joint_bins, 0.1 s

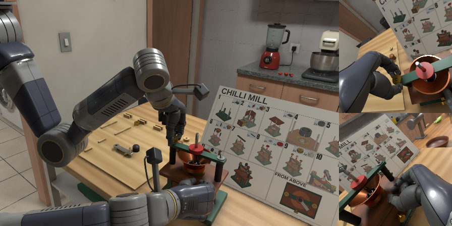R joints 66 -19 -62 98 37 -32 16, 512 -36 987, 44 80 -41, 88 -48 1, 0, tips 19 35 124, 17 55 124, 6 44 73, -10 40 64, -21 40 58. L joints -37 36 6 93 -44 -114 58, 484 73 1063, 0 -1 -100, -66 -75 1, 17, tips 14 -30 124, 23 -62 125, 7 -63 125, -10 -40 59, -21 -40 53. Torso joints 702. Base. Camera 269 -473 1392, 31 86 -40, 94 -33 3

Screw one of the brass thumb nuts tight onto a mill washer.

128 128 128 128 128 128 128 9 128 128 128 128 128 128 128 128 128 128 128 128 128 128 128 134 119 128 142 148 141 95 6 128 128 128 128 128 128 128 128 128 128 128 128 128 128 128 128 128 128 128
